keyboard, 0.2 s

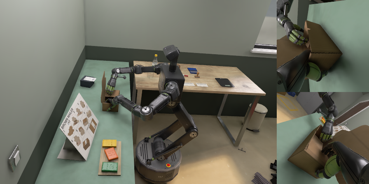R -172 1061 1768, -25 94 -23, 4 -22 -97, 63, tips 15 6 124, 21 84 125, 4 84 125, -12 81 122, -28 83 109. L -171 1111 1568, -55 83 -6, 8 -2 -100, 4, tips 14 -32 124, 21 -51 124, 3 -52 125, -12 -52 122, -28 -52 109. Base. Camera 1130, 5 50 86, 100 -9 0

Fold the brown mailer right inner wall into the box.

R> f4 s2 i5 e1 x13 thumb 0 -4 0 index 0 1 0 middle 0 1 0 L> x4
